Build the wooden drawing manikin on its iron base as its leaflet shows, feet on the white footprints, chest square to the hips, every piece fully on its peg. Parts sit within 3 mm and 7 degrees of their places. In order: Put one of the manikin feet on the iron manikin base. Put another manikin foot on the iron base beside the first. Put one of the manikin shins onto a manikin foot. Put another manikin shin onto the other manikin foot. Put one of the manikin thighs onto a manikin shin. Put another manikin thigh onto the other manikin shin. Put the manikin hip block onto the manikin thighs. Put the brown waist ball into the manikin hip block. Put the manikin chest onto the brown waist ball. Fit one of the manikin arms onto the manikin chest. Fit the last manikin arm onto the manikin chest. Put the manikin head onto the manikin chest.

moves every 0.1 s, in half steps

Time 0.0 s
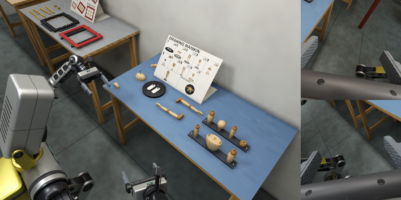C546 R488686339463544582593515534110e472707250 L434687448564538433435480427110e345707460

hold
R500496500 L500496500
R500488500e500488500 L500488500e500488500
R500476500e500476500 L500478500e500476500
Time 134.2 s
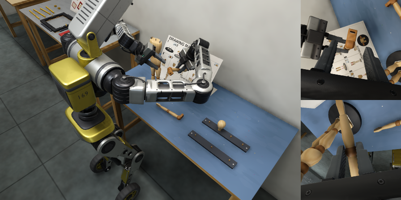C546 R538685485459587526538543418019e549644400 L513664468576565499435575510046e451643536

L512512501
L524526500
L532534500502500501500
L536534501
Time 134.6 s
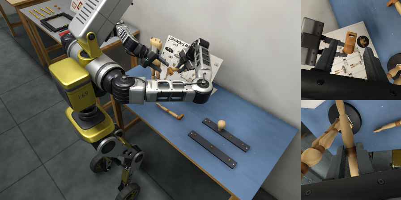C546 R538685485459587526538543418019e549644400 L519669468575566500434575510046e452645535

L534532500
L532528500
L524520500
L517514500
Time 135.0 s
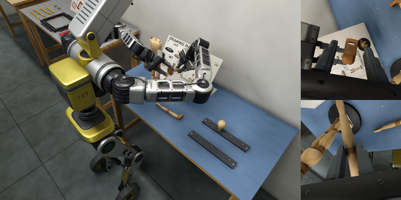C546 R538685485459587526538543418019e549644400 L525675468575566500434575510046e453649533

L507508500
hold
L500500500
L500500500500500500460
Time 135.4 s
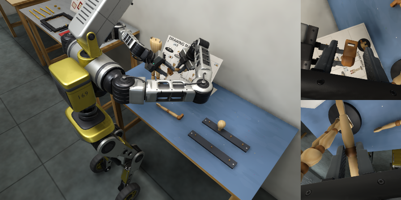C546 R538685485459587526538543418019e549644400 L525675468575566500434575510045e453649533

L500500500500500500460
L500500500500500500468
hold
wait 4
R500500500500500500526
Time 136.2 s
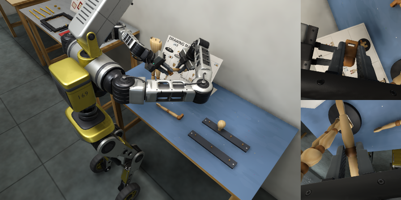C546 R538685485459587526538543418022e549644400 L525675468575566500434575510021e453649533

hold
hold
hold
R504492498
R510476493
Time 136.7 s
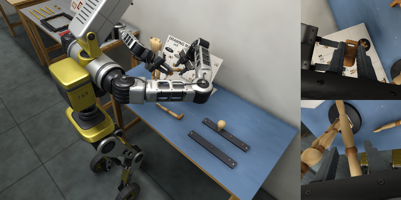C546 R538684485459587526538543418045e549644400 L525675468575566500434575510021e453649533

R522458483
R531444473
R533456450 L491496496
R529486420 L475488490
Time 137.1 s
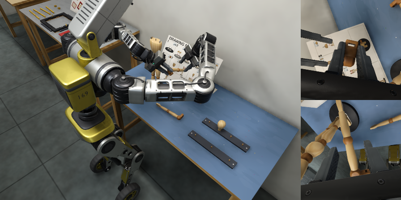C546 R544675478459587527538543418045e549640395 L525675468575566500434575510021e453649533

R526514401 L451474480
R526530394 L426464470
R523540394 L409454473497500505500
R522544396 L403444485489502512500
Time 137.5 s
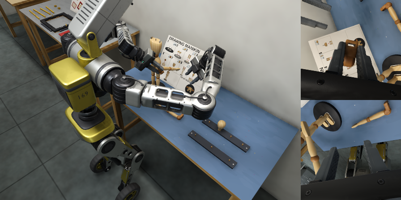C546 R550680456459587527538543418045e546642375 L510667463575567499434574509021e454645533

R522546400 L408440513478504521500
R519546403 L421440547465506532500
R518544415 L436442570456502538500
R515538430 L448446581454496541500
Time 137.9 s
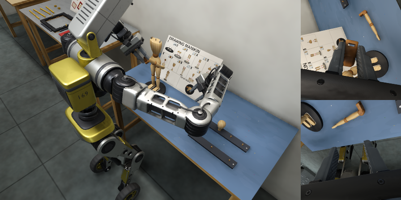C546 R554690435459587527538543418045e539643359 L493655471559578480420559495021e441644543

R511528449 L457452582455486539500
R509518467 L463458579459472534500
R504510483 L469464579463462532500
R502504494 L475468580466458530500
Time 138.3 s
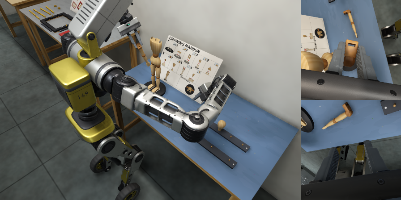C546 R556694427459587527538543418045e536643355 L484645488543583464412531465021e425646551

L491474589470458528500
R500500500 L511478603474462523500
L528484613480470518500
L542492610488478511500e490486503
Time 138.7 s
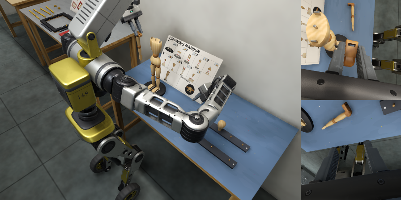C546 R556694427459587526538543418045e536643355 L485640510539582458422506438021e416645553

L548504588494484505500e499484502
L551518556498490503500
L544522524499494502500
L530520499
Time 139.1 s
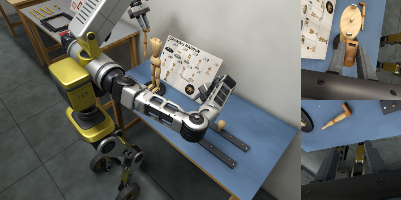C546 R556695427459587526538543418045e536642355 L495643523539582458427500431021e418644553

L514514490
hold
hold
hold
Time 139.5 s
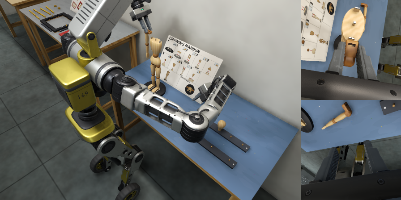C546 R556694427459587526538543418045e536642355 L497645522540582458427500431021e419645552

L504500498
L506502495
L507502493
L505502493500498497500
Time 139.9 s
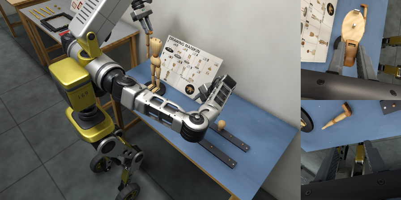C546 R556695427459587526538543418045e536642355 L498645521540582458427500431021e420645552

L505502493
L506502495
L507504493
L507504493
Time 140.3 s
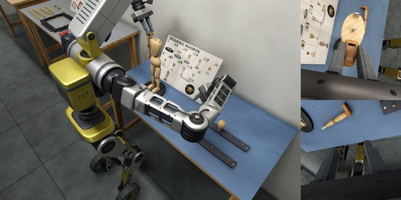C546 R556695427459587526538543418045e536642355 L500646519541581459428501431021e421645552

L505504493
L502506497
L501508498
L500510500
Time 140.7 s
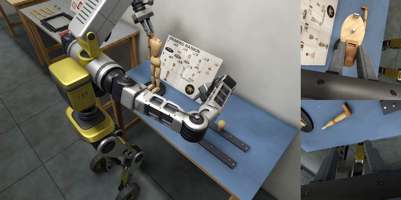C546 R556694427459587526538543418045e536642355 L500647519541581459428501431021e421646552

L499510502
L499510502
L500510500
L500510500
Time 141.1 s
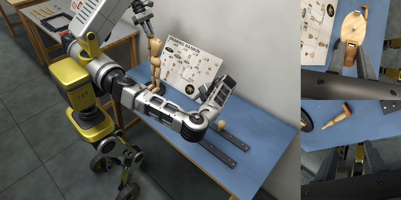C546 R556694427459587526538543418045e536642355 L500650519541581459428501431021e420647552

L500510500
L500510500
hold
L500502500
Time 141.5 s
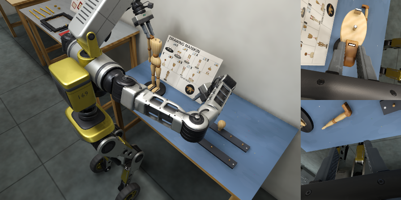C546 R556694427459587526538543418045e536642355 L500651519541581459428501431021e420648552

hold
hold
hold
L500500500500502500523
hold
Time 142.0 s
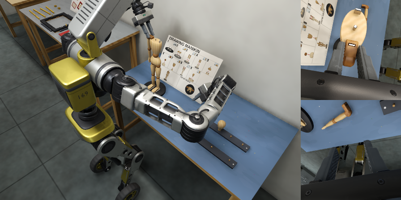C546 R556694427459587526538543418045e536642355 L500651519541581458427501431038e420648552

hold
hold
L499496502
L493482507
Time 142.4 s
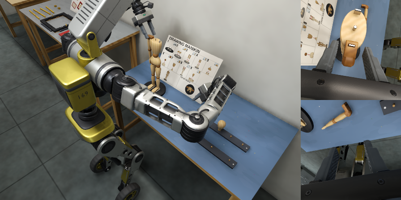C546 R556694427459587526538543418045e536642355 L500651519541581458427501431044e420648552

L482466515
L471456514500500500503
L460452498
L447470458
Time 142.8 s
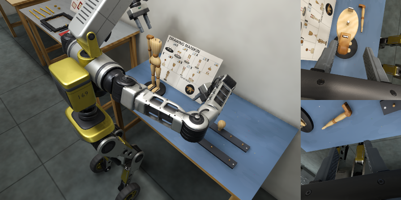C546 R556694427459587526538543418045e536642355 L493641520541581458427501431047e417644553

L440494416
L443524396
L458548397497498498500
L481574408494498498500
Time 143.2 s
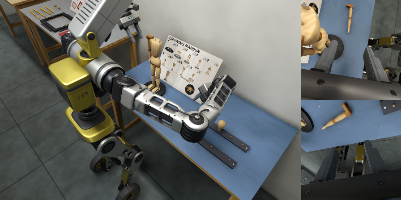C546 R556694427459587526538543418045e536642355 L482648498542580458428502430047e412647554

L499594421495498497500
L511606429493498495500
L516608433493498495500
L516606433493496495500
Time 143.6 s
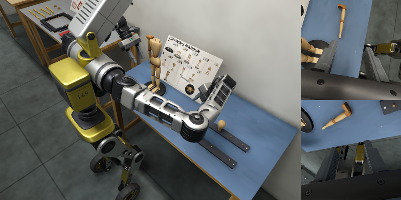C546 R556694427459587526538543418045e536642355 L485671483545577456430501429047e412659551

L518604429495496494500
L519600425495496494500
L523598423493496493500
L530598426493496493500
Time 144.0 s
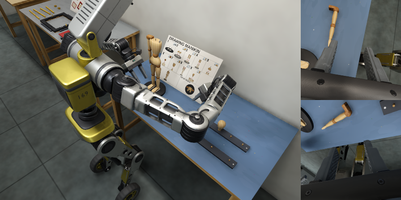C546 R556694427459587526538543418045e536642355 L489692467550573454432500427047e415675543

L541598438495496494500
L557600464496496495500
L570602491498498496500
L575598511500498497500
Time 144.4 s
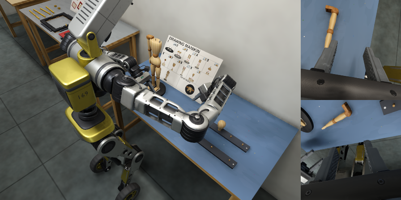C546 R556694427459587526538543418045e536642355 L502713461553570453433500425047e418688533

L577592523500498497500
L569580524e529506484
L557564520
L540544516
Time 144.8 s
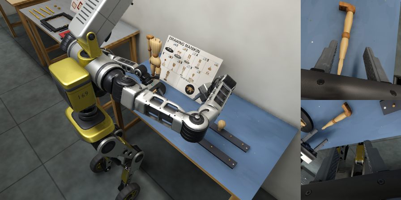C546 R556695427459587526538543418045e536643355 L516729465554569453434500425047e424690529

L525526510
L511512505
hold
hold
hold
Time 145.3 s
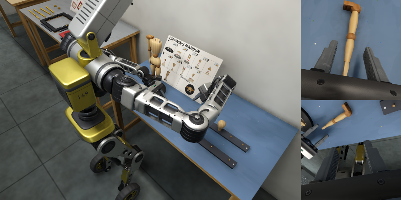C546 R556694427459587526538543418045e536643355 L518731466554569453434501425047e425690528

L509512494
L518524485
L523530477
L525532476
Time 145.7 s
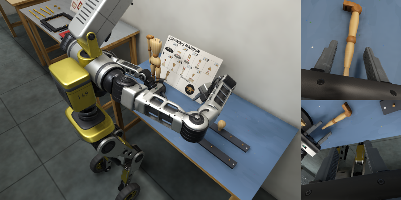C546 R556694427459587526538543418045e536643355 L521736463554569453434501425047e428692525

L525532476
L522530479
L518524485
L511516491
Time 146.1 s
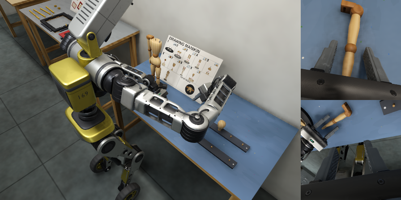C546 R556694427459587526538543418045e536643355 L526742458554569453434501425047e433694519

L506506495
hold
hold
hold
